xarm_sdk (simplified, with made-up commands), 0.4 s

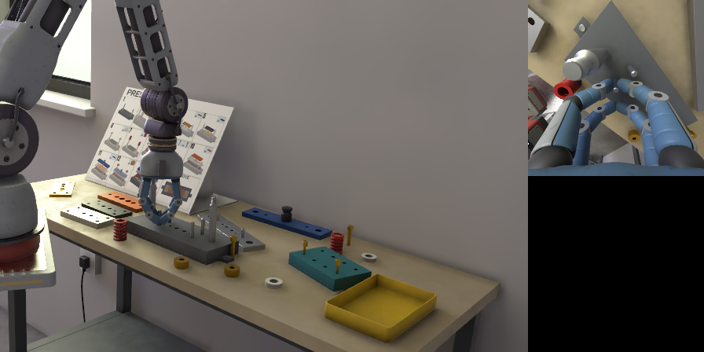R 625 174 858, 0 0 -100, 98 -20 0, 3, tips 18 -9 147, 18 9 148, -18 6 145, -18 -6 145. Camera 324 -1136 1308, 37 89 -25, 93 -36 8
arm.set_servo_cartesian([625.2, 174.4, 858.5, -179.8, -0.1, 78.2])
arm.set_gripper_position(18)
arm.move_thumb(18.4, -9.3, 147.3)
arm.move_index(18.4, 9.4, 147.5)
arm.move_middle(-18.4, 6.2, 145.5)
arm.move_ring(-18.4, -6.2, 145.5)

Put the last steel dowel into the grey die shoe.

arm.set_servo_cartesian([625.2, 174.4, 859.3, -179.8, -0.1, 78.2])
arm.set_gripper_position(34)
arm.move_thumb(18.4, -10.3, 147.3)
arm.move_index(18.4, 10.5, 147.5)
arm.move_middle(-18.4, 7.2, 145.5)
arm.move_ring(-18.4, -7.2, 145.5)
